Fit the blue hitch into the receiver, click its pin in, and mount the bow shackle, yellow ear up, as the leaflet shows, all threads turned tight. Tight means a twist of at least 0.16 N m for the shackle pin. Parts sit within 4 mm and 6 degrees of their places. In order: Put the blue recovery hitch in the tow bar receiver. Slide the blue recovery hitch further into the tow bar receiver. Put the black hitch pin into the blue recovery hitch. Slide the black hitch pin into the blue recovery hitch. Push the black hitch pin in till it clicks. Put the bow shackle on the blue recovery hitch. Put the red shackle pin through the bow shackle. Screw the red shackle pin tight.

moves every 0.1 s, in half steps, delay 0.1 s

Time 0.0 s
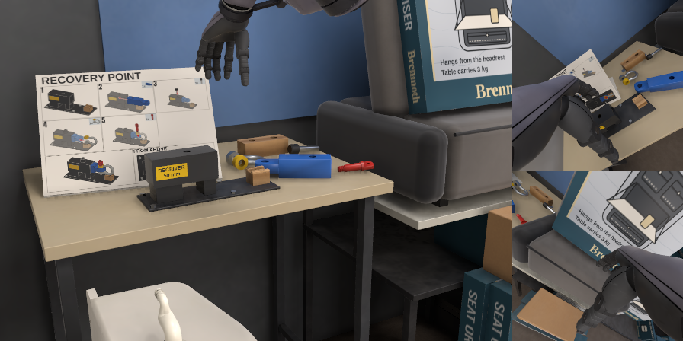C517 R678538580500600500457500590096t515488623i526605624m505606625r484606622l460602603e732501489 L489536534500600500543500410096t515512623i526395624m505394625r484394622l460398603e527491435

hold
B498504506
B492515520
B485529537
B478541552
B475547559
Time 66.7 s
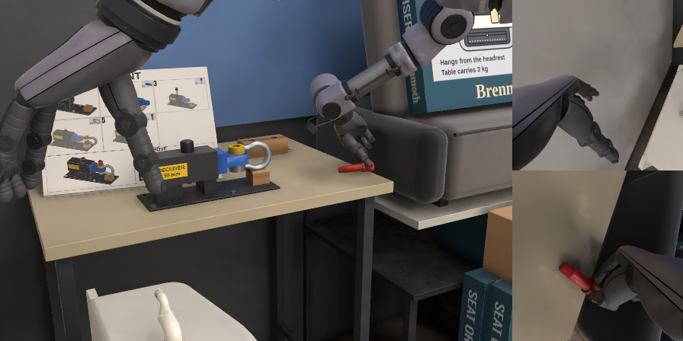C517 R571601592556575464514534593000t514534624i521552625m505543572r489540563l473537557e602510555 L463536364500600500600500491096t515512623i526395624m505394625r484394622l460398603e568491347

Ri500494497m500500497l500500498
Rt502507498m500500497r500500497l500500498
Rm500500497r500501497l500500498
hold
Rm500500497r500501497l500501498
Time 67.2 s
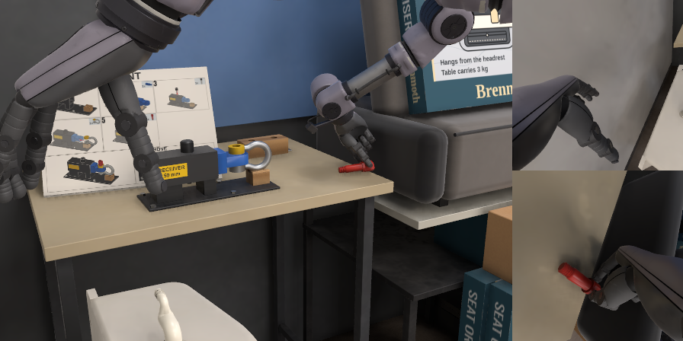C517 R571601592556575464514534593000t514534624i521553625m505544565r488541557l473538553e602510555 L463536364500600500600500491096t515512623i526395624m505394625r484394622l460398603e568491347

hold
hold
Rm500501498r500501499l500501499
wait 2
Rt501504499i500497499
Rt500499500i500499500m500499501r500499500
Ri500501500
Rt500499500
Ri500501500
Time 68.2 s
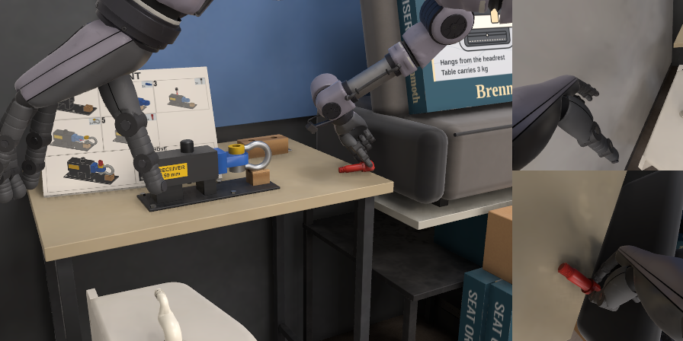C517 R571601592556575464514534593002t514532624i521554625m505544564r488541556l472539552e602510555 L463536364500600500600500491096t515512623i526395624m505394625r484394622l460398603e568491347

Rt500499500i500502500
Rt500495500i500505500m500500501r500500501l500499501
Rt501491500i501511500m500500505r500499505l500499504
Rt501489500i502514500m500500506l500499505
Rt500491500i501513500m500500506r500499506l500499505
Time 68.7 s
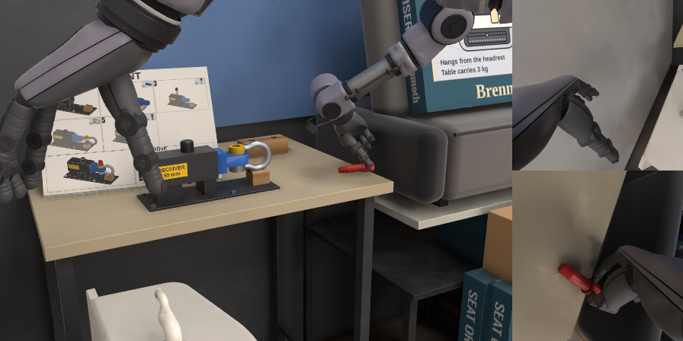C517 R571601592556575464514534593011t515526624i522561625m505543567r489540559l473538554e602510555 L463536364500600500600500491096t515512623i526395624m505394625r484394622l460398603e568491347

Rt500496500m500500505r500500505l500500504
Ri500504501m500500504r500500504
Rr500500503
Rl500500501
R500492500m500500501
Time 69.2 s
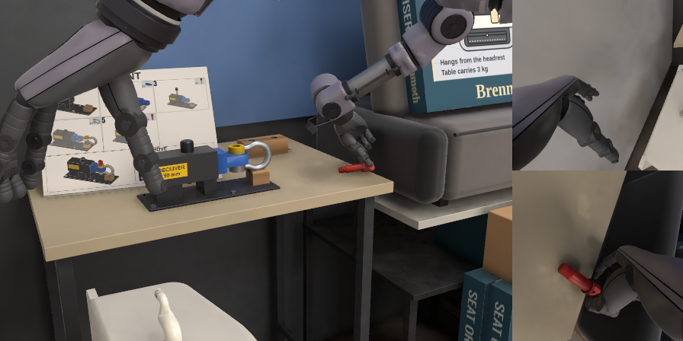C517 R571601592556575464514534593023t515520624i523572626m505543574r489540566l473538559e602510555 L463536364500600500600500491096t515512623i526395624m505394625r484394622l460398603e568491347

R500480500
R500462500
R500444500
R501432503
R501420503
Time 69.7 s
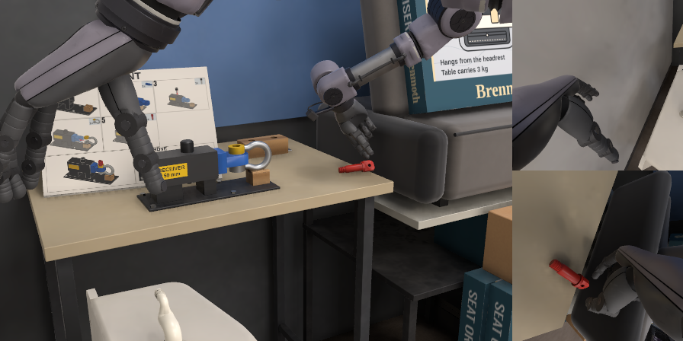C517 R571591592555575464514534593022t515520624i523572626m505543574r489540566l473538560e607507558 L463536364500600500600500491096t515512623i526395624m505394625r484394622l460398603e568491347

R500422500
R500432500
R500450500
R499466502
R500484500
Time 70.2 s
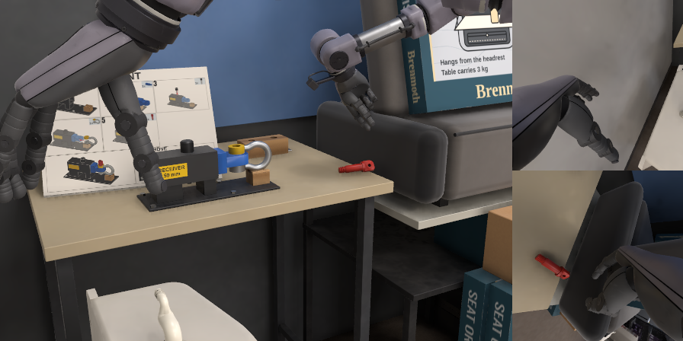C517 R571573592555575464514534593022t515520624i523572626m505543574r489540566l473538560e615495571 L463536364500600500600500491096t515512623i526395624m505394625r484394622l460398603e568491347

R498492499
hold
hold
hold
R495518494514500502500
R491540487532498506500
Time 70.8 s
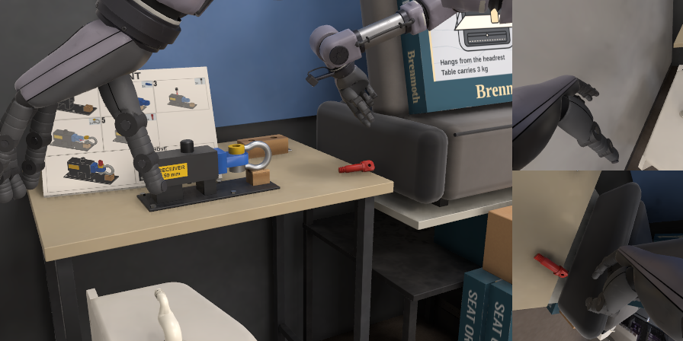C517 R570572593556576465514533593022t515520624i523572626m505543574r489540566l473538560e615497569 L463537364500600500600500491096t515512623i526395624m505394625r484394622l460398603e568491347

R489560476546496506500
R485568474555496504500
R484558476549494503500
R489540482533494502500
R496522492520496502500
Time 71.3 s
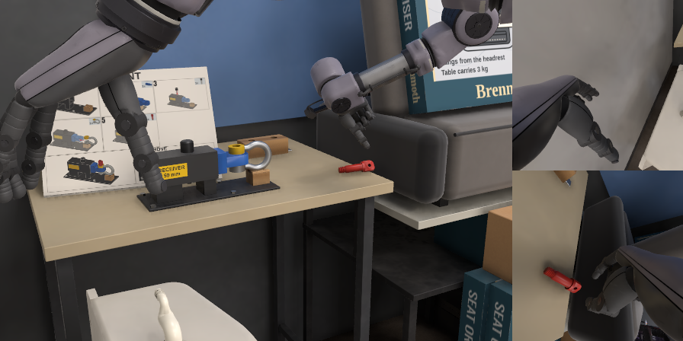C517 R567587588553585500511494599022t515520624i523572626m505543574r489540566l473538560e609513540 L463536364500600500600500491096t515512623i526395624m505394625r484394622l460398603e568491347

R499510497
R499504497
hold
hold
hold
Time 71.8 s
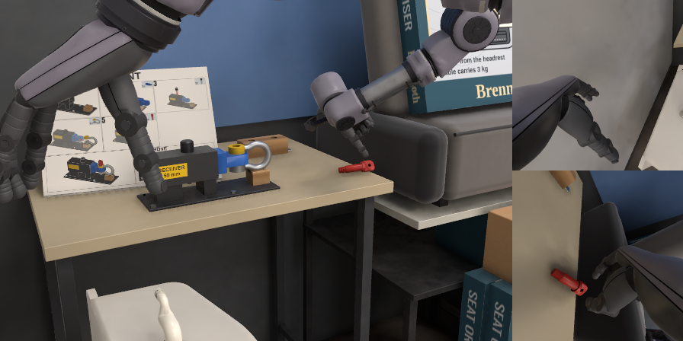C517 R566590588553585505509488599022t515520624i523572626m505543574r489540566l473538560e608514538 L463536364500600500600500491096t515512623i526395624m505394625r484394622l460398603e568491347

R502514507502500501500t500501501i500499500
R505530510t501502500i500496499
R512538510t501507499i500491498m500500498r500500498l500500498
R516540509t500501500i500499500m500501500r500500501l500499500
R517532505m500500501r500500501
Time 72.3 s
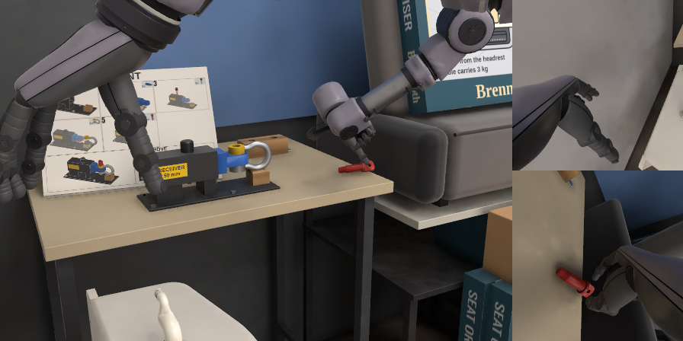C517 R568596590553585506510487599016t516524624i522566625m505543573r489540565l473538559e606514538 L463536364500600500600500491096t515512623i526395624m505394625r484394622l460398603e568491347

R514524502i500505501m500500501r500500501l500500501
hold
hold
hold
R502500501t500503500i500498500
Rt500506500i499495500
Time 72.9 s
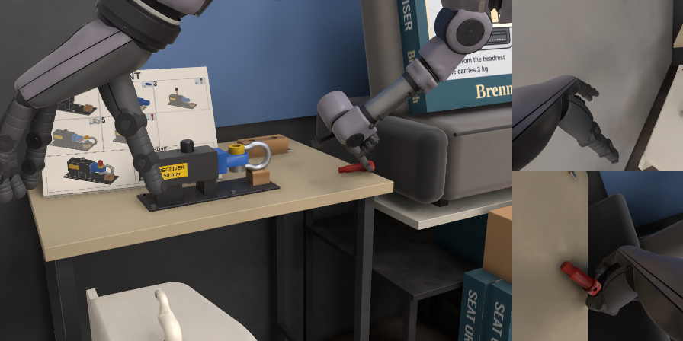C517 R571600590553585506510487599020t515522625i523571626m505544574r489540566l473538560e605515538 L463536364500600500600500491096t515512623i526395624m505394625r484394622l460398603e568491347

Rt500506500
Rt500506500i499495500
Rt500505500i499495500
Rt500504500i500495500
Rt500505500i499494500
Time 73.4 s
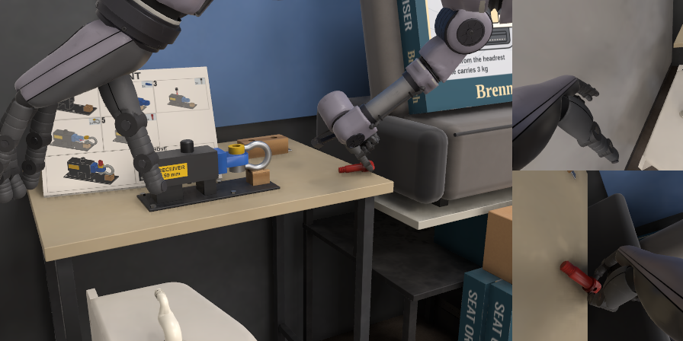C517 R571600590553585506510487599008t515530625i522563626m505544574r489540566l473538560e605515538 L463536364500600500600500491096t515512623i526395624m505394625r484394622l460398603e568491347

Rt500505500i500494500
Rt500505500i500494500
Rt501504499i500496499
Rt501511496i499490496m500500498r500500498l500500498
Rt502518493i499484492m500500497r500500497
